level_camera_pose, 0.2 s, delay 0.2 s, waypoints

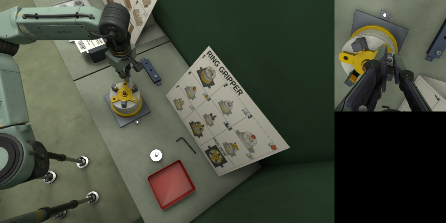R -93 602 368, 0 100 0, 63 0 78, 9. Base. Camera 760, 10 93 35, 99 -11 0
R477650342500600500563500578009 B500500500

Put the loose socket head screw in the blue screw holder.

R485657352500600500600500503000 B500500499
